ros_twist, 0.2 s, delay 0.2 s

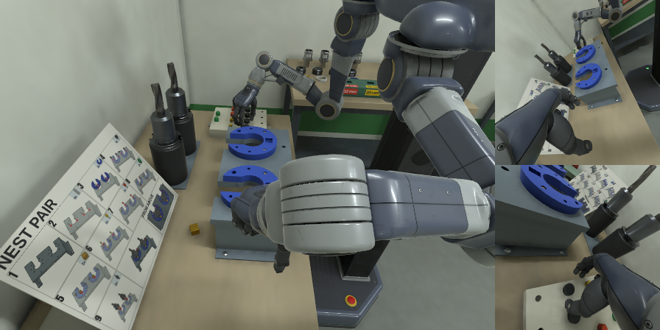R 410 -237 79, 0 0 -100, 64 77 0, 52, tips 15 13 125, 24 80 126, 6 81 125, -10 40 66, -21 39 60. L 346 478 291, 0 0 -100, -34 94 0, 73, tips 14 -3 124, 24 -90 125, 6 -91 125, -10 -40 66, -21 -39 60. Base. Camera 379 738 656, 1 -77 -64, -100 -5 3

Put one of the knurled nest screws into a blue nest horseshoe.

right_twist: {linear: {x: 0.000, y: -0.002, z: -0.002}, angular: {x: 0.00, y: 0.00, z: 0.00}}
right_gripper: {position: 0.052}
right_thumb: {thumb_x: 0.000, thumb_y: 0.000, thumb_z: 0.000}
right_index: {index_x: 0.000, index_y: 0.000, index_z: 0.000}
right_middle: {middle_x: 0.000, middle_y: 0.000, middle_z: 0.000}
right_ring: {ring_x: 0.000, ring_y: 0.000, ring_z: 0.000}
right_little: {little_x: 0.000, little_y: 0.000, little_z: 0.000}
left_twist: {linear: {x: 0.000, y: 0.000, z: 0.000}, angular: {x: 0.00, y: 0.00, z: 0.00}}
left_gripper: {position: 0.073}
left_thumb: {thumb_x: 0.000, thumb_y: 0.000, thumb_z: 0.000}
left_index: {index_x: 0.000, index_y: 0.000, index_z: 0.000}
left_middle: {middle_x: 0.000, middle_y: 0.000, middle_z: 0.000}
left_ring: {ring_x: 0.000, ring_y: 0.000, ring_z: 0.000}
left_little: {little_x: 0.000, little_y: 0.000, little_z: 0.000}
cmd_vel: {linear: {x: 0.000, y: 0.000}, angular: {z: 0.00}}
